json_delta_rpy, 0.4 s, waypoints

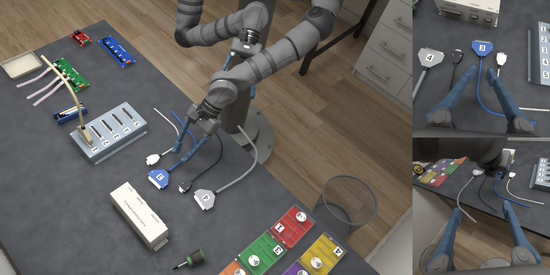R 483 -60 139, 81 -15 -58, -17 -98 1, 105. L 699 -201 51, 46 -40 -79, -65 -76 0, 26. Camera 1351 -134 1073, -58 0 -82, -11 99 8

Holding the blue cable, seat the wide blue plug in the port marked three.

{"right": {"position": {"x": 0.3, "y": 0.0, "z": -0.2}}, "left": {"position": {"x": 3.1, "y": -2.5, "z": -34.5}, "rotation": {"roll": 0.0, "pitch": -0.2, "yaw": -0.1}}}
